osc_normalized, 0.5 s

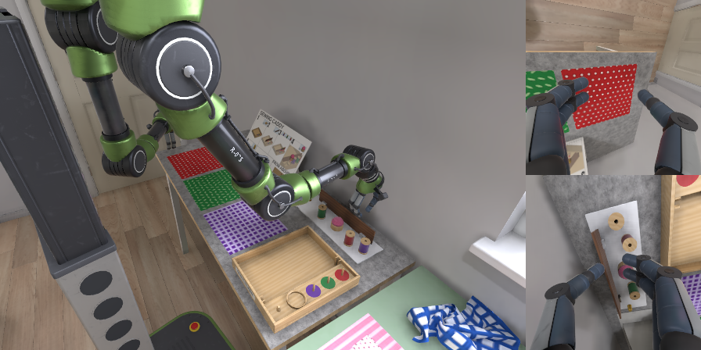R 674 -279 155, 0 0 -100, -95 31 0, 25, tips 0 -21 145, 12 21 147, -12 21 147. L 373 594 181, 9 37 -92, 21 90 38, 69, tips 0 44 146, 12 -43 146, -12 -43 146. Base. Camera -116 -665 837, 54 63 -56, 76 -65 0

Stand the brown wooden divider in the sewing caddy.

[0.009, 0.008, -0.004, -0.004, 0.002, 0.000, 0.60, 0.000, 0.000, 0.000, 0.000, 0.000, 0.000, 0.000, 0.000, 0.000, 0.008, 0.008, -0.008, -0.004, 0.002, 0.000, -0.10, 0.000, 0.000, 0.000, 0.000, 0.000, 0.000, 0.000, 0.000, 0.000, 0.230, 0.224, -0.061]
